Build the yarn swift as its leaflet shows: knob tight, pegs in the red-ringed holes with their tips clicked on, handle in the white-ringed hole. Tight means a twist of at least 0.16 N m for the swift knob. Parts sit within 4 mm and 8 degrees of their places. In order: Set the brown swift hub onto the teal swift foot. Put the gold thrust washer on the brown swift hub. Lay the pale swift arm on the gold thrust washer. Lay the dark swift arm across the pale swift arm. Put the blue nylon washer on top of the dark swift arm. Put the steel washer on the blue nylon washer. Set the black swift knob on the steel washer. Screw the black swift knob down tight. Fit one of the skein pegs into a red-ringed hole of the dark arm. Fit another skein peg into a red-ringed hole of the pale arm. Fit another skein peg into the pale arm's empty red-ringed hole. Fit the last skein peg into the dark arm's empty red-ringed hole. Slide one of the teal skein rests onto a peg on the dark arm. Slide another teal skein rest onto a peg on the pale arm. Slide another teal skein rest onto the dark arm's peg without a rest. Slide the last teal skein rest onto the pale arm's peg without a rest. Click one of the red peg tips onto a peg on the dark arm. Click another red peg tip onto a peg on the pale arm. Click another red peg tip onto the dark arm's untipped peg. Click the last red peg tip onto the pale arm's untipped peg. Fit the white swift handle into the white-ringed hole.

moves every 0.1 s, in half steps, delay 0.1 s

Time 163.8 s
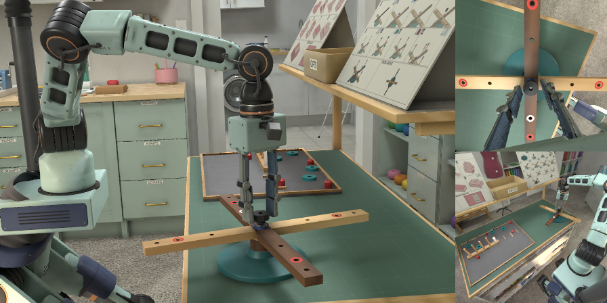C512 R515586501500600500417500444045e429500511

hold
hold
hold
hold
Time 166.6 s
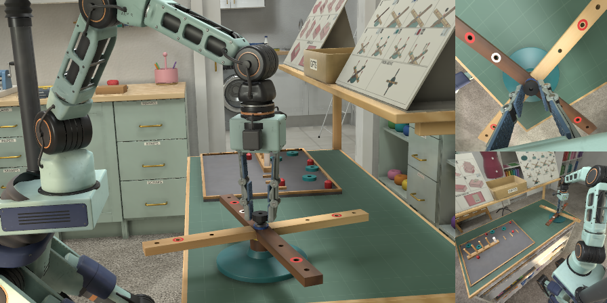C512 R515587501500600500587500452033e442485539

R500498504500604500500
R499498503500604500500
R499498503500604500500e510500515
R499498503500604500500
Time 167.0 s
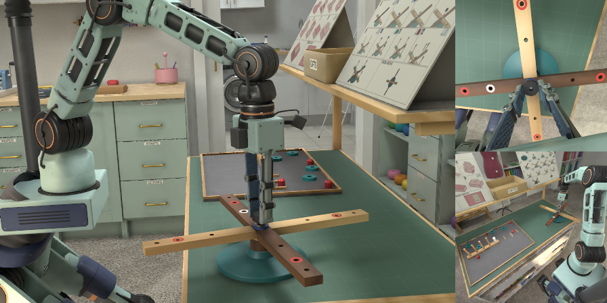C512 R515587501500600501528501404033e445485543

R499498503500582500500
R499498503500538500500
hold
hold
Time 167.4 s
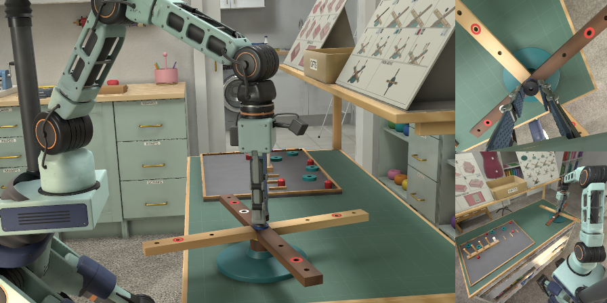C512 R515587501500600501481501402033e446485545

R501498502500500500512
hold
R501498502500498500500
hold
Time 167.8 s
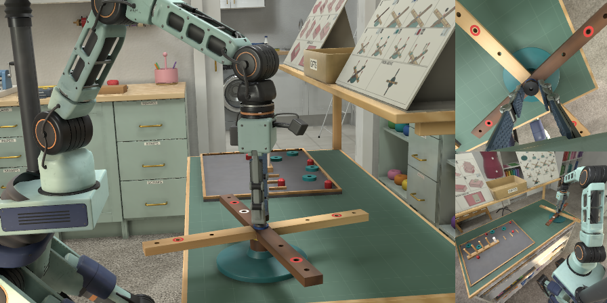C512 R515586501500600501480501402039e446485545

R500502500500492500500
R500502500500456500500
R500500500500418500500
R499500498500398500500
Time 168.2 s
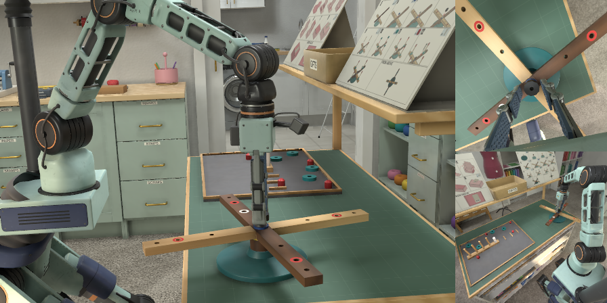C512 R515586501500600501494501400045e446485545

R500500500500394500500e484502477
R500500500500394500500
R500500500500396500500
R501500502500396500500
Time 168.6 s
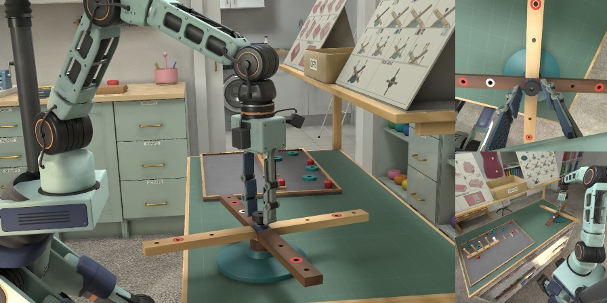C512 R515586501500600500566501425045e443486540

R500500500500396500500
R499500498500396500500e485504476
R500500500502398499500
R498500501502398499500
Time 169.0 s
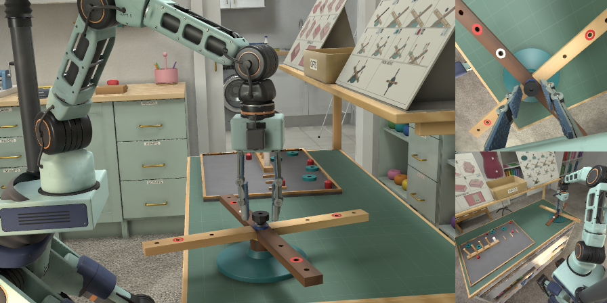C512 R515586501500600500600500504045e440486535

R500500500500396500500
R500500500500396500500
R500500500500398500500e486508473
R500500500500396500500
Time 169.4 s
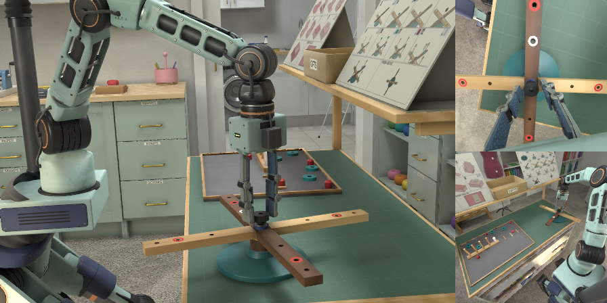C512 R515586501500600501576500566045e438487532

R499500498500396500500
R500500500500394500500
R500500500500396500500
R500502500500394500500e485514472
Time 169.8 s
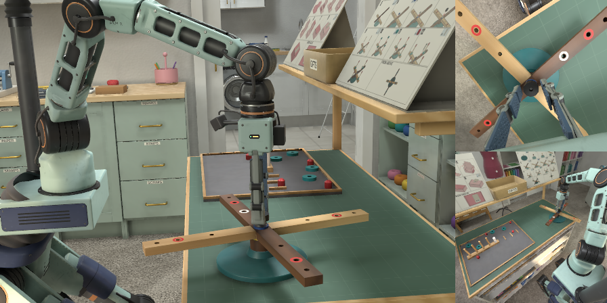C512 R515586501500600501507499600045e436489527

R500500500500400500500
R500500500500438500500
R501500502502478499500
hold
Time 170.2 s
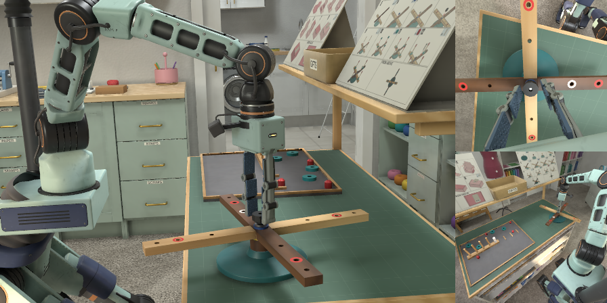C512 R515586502500600501444499583045e433492522

R499500498500502500477
hold
hold
R498500501500500500500
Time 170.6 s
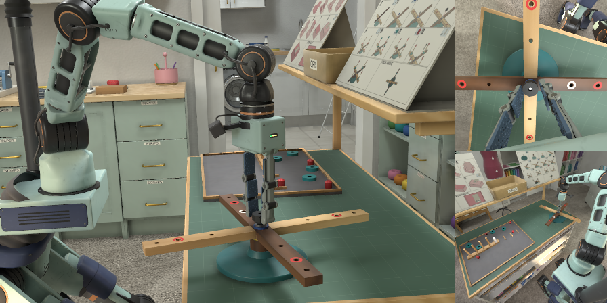C512 R515587501500600501444499583033e433492522

hold
hold
R498500501500508500500
R498500501500544500500
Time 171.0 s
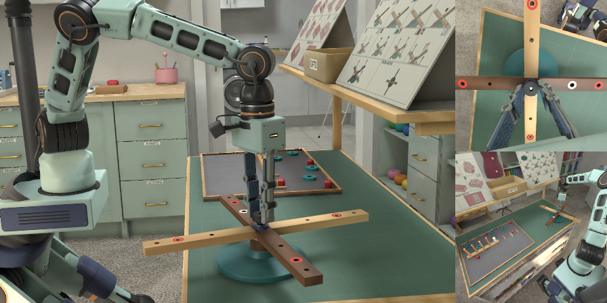C512 R515587501500600501444499583033e433491522

R499500503500582500500
R499500503500600500500
R499500503501606502500e511490521
R499500503501606502500
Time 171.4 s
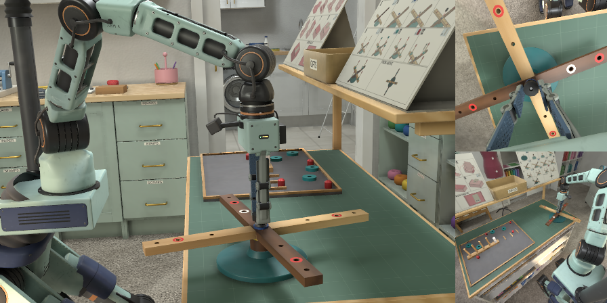C512 R515587501500600501491499600033e435489526

R499498503501608502500
R499498503501608502500
R499498503500606500500
R499498503500604500500e509494518
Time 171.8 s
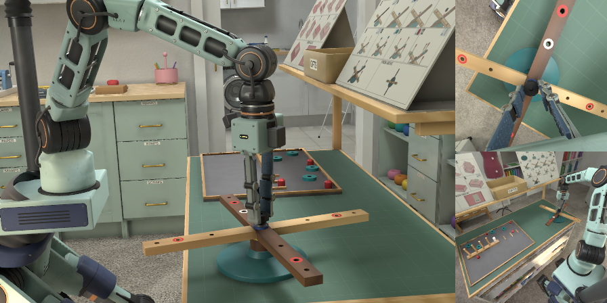C512 R515587501500600501565500576033e438487531

R499498503501604502500
R499498503501606502500
R499498503500606500500
R499498503500604500500
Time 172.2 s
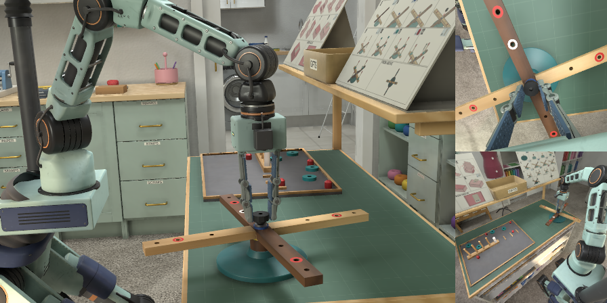C512 R515587501500600500600500507033e440486535

R499498503501600502500
R499498503500560500500
R499498503500524500500
hold
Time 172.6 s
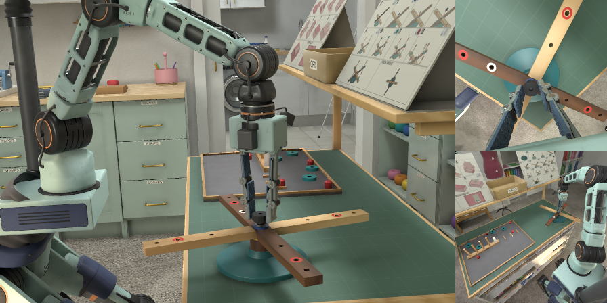C512 R515587501500600500584500446033e443485540

hold
R499498503500538500500e500500500
R499498503500570500500
R499498503502552499500
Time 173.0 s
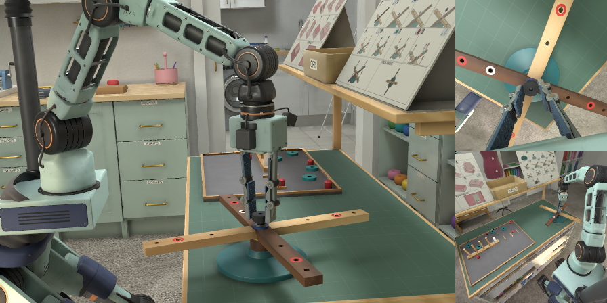C512 R515587501500600500576500435033e443485540

hold
hold
hold
R499498503501506502500
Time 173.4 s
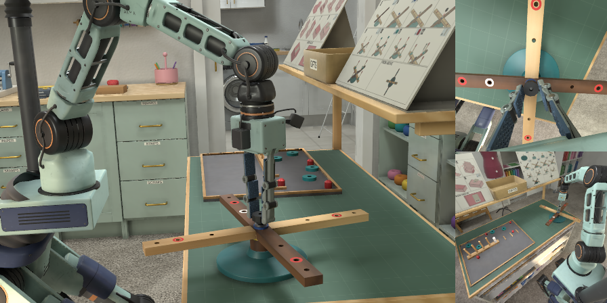C512 R515587501500600501559500420033e443485541

R499498503501510502500
R499498503500508500500
hold
hold
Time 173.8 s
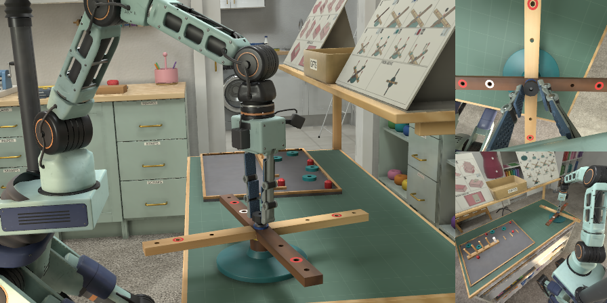C512 R515587501500600500556500417033e443485541

R499498503500506500500
R499498503500510500500
hold
hold
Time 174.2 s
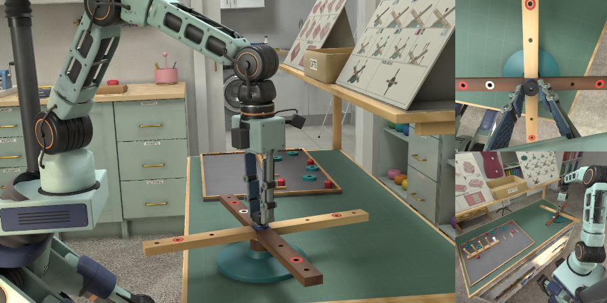C512 R515587501500600500553500415033e444485541

R498498501501502502517
hold
R498498501500502500500
hold
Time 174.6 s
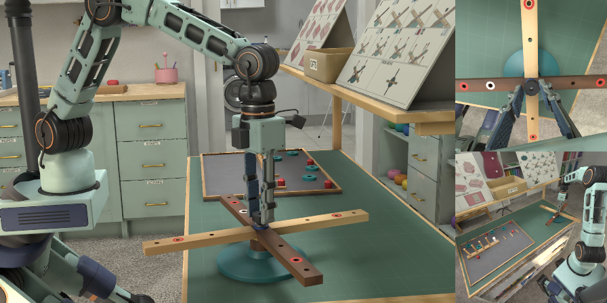C512 R515586501499600501552501415042e444485541

R501496502
R505480504500498500500
R511462512500496500500
R524450535500490500500
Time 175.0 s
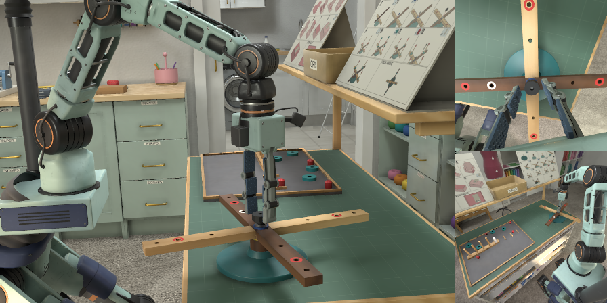C512 R515583502500600501552501415050e443484542

R539448559500484500500
R545458580500480500500
R545472592500478500496
R540484601500478500500
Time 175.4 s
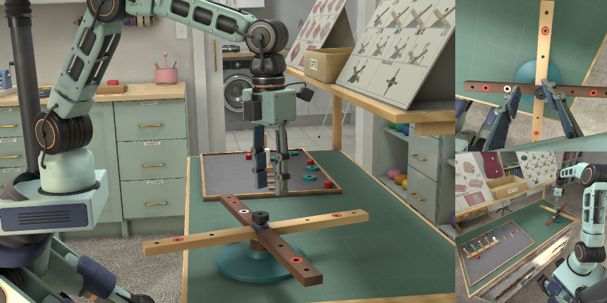C512 R522574513500600501560500420050e444483547

R533492604502480499496
R524496609502482499500
R518496610502484499497e498492528
R512498611502486499500
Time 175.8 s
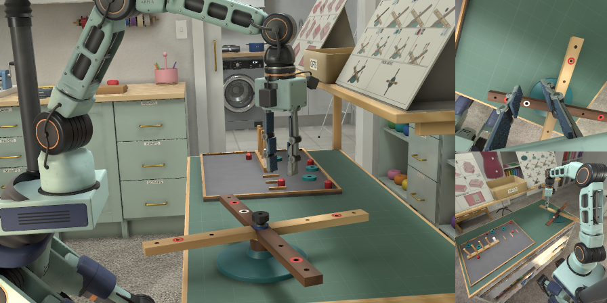C512 R529572536500600501572500431044e446482555

R505502607502488499500
R502502614502488499497
R499502613502488499495
R499502608500488500500
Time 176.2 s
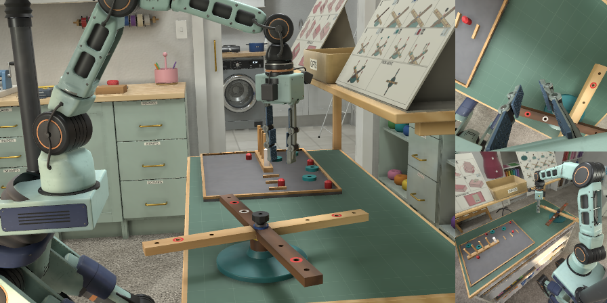C512 R530572560501600501579500438038e445480562

R498502611500488500500
R496502612503488501500
R496502610503490501496e510504524
R497504609502490499500e513506525
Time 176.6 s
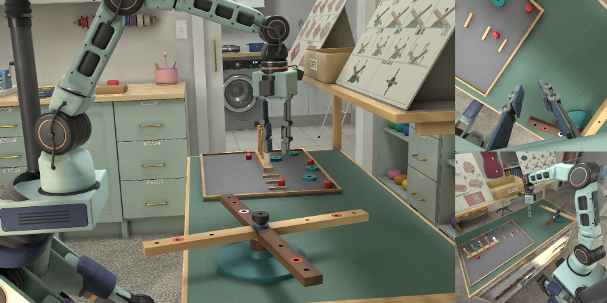C512 R529573584500600501584501446036e445479569

R498504611500488500500e515508530
R497502609500488500500e520512535
R498502611500488500497
R499502608500488500500
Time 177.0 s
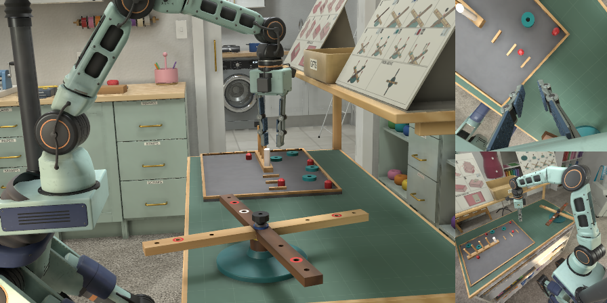C512 R528573610500600501589500454031e450482578

R501502612500488500500
R501502607500488500500
R501502612501488502500
R502504609500488500500
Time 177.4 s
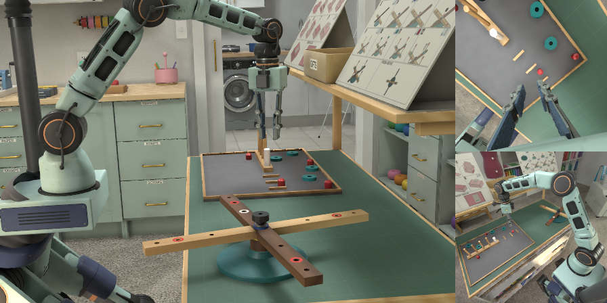C512 R528573631500600500592501461029e454486586

R503506611502488499500e533542555
R501508612502488499500e533548560
R502510609500488500500e530556568
R502512609500488500500
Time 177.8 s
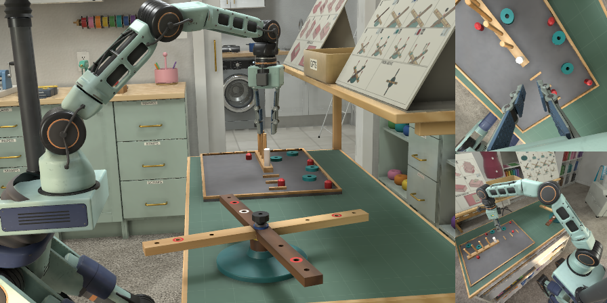C512 R528575658499600500596501471029e463499603

R502512605500488500500
R502512587502490499500
R501508560502492499500
R501502529
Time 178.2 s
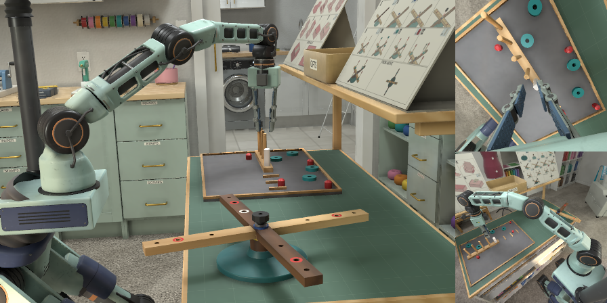C512 R527577677498600500598501478029e466511616

hold
hold
hold
R500516500
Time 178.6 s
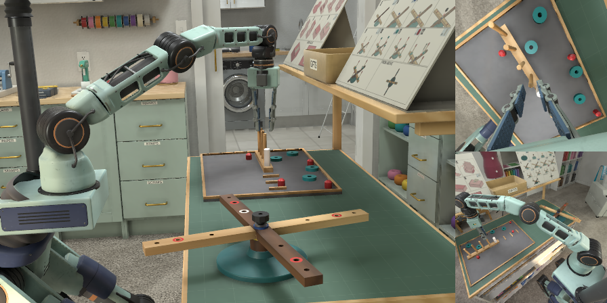C512 R527577681499600500598501480029e466515619

R500532500
R501536497
R501532497
R499524498
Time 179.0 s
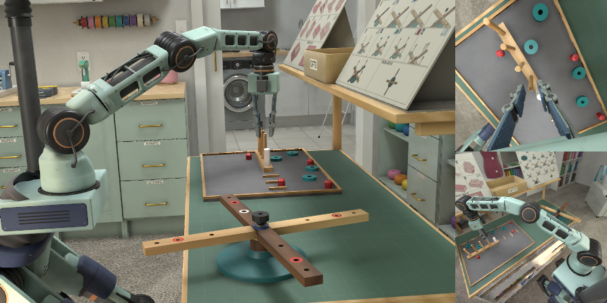C512 R527583681499600500598501480029e466514618

R500520500
R500512500
hold
hold
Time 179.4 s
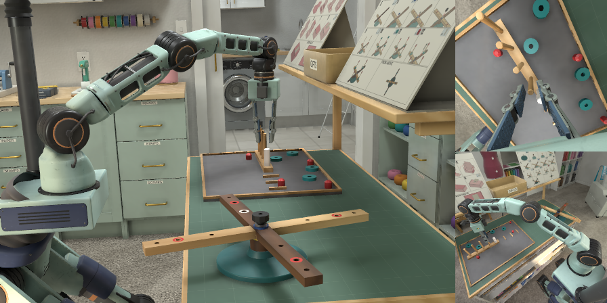C512 R527587681499600500598501480029e467514618

R502498499499500498471
hold
R500500500500500500500
hold
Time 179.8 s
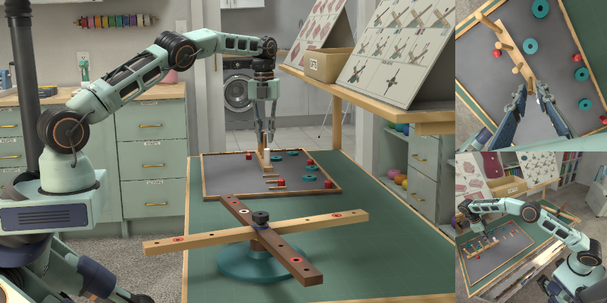C512 R528587681499600500598501480012e466514618

hold
hold
hold
hold
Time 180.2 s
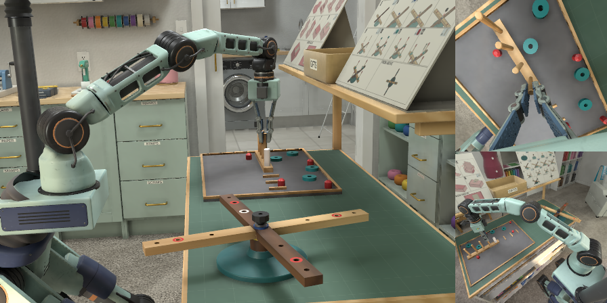C512 R527587681499600500598501480011e467514618

R500492500
R500484500
R500472500
R496468497
R484470486
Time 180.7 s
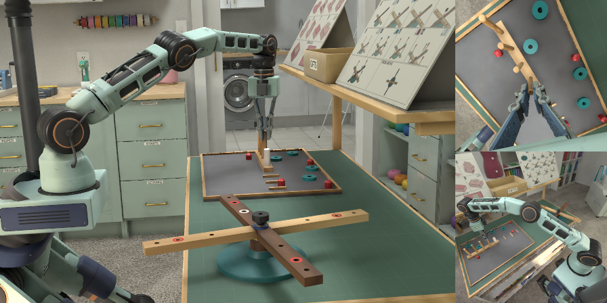C512 R528584681499600500598501480011e466514618

R471476470
R452480446
R439486428e456406419
R438488415
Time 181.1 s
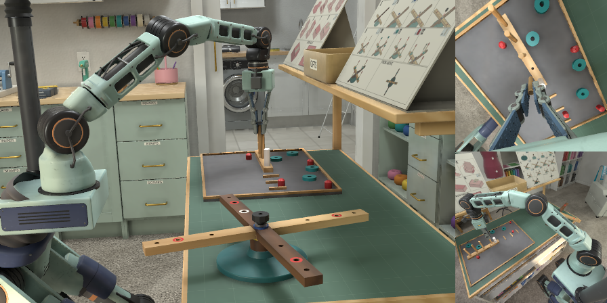C512 R522579674500600500598500480011e461501610

R444492407501500502500
R455492404
R464488399
R476486396501500502500
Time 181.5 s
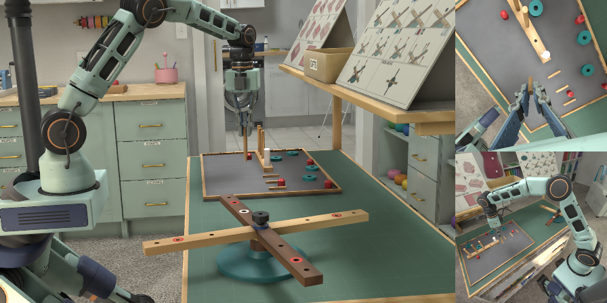C512 R510576654500600502598500479011e450484593

R486484397
R496484394500500500500
R501482396500500500500
R505482396503500501500
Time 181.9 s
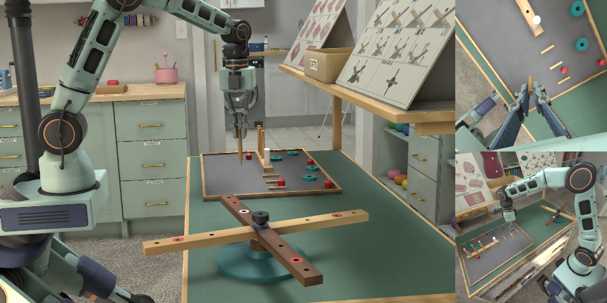C512 R507573629501600503598500479011e436474580

R508482397
R508482393e474490466
R507482395500500500500
R505484396
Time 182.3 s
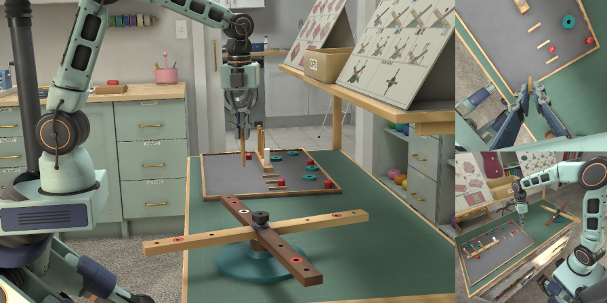C512 R509569606500600505598501479011e429472573

R504484397500500500500
R500486394500500500500
R497488394
R494492395
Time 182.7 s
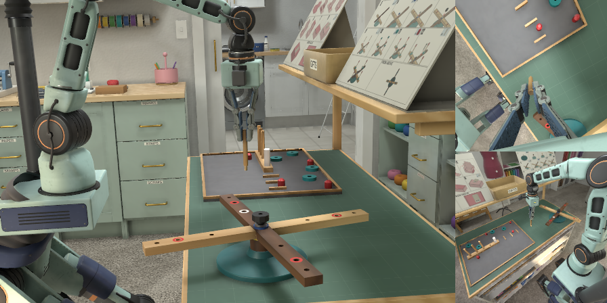C512 R510566586501600506598501479011e426471570

R488496394
R483500396498500501500
R480506396496500500500
R478514399494500501500
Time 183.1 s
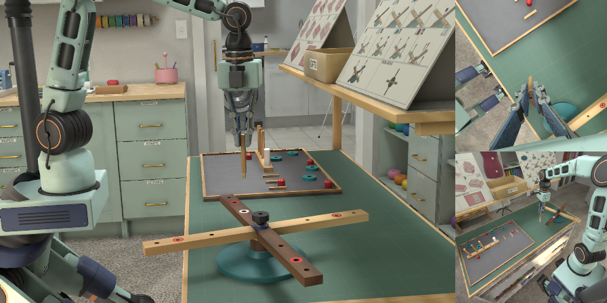C512 R508565563501600506598501479011e423470567

R474518405492500502500
R478518426
R483514450494500501500
R489508474
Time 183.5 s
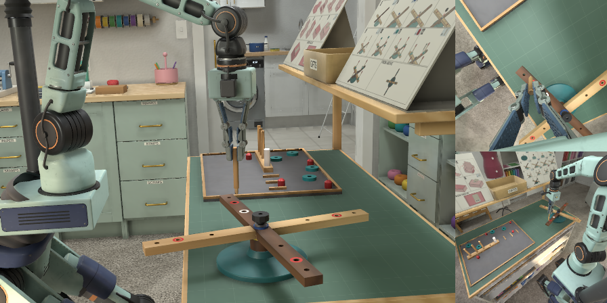C512 R503568544500600503598500479011e423470564

R496502493
hold
hold
hold
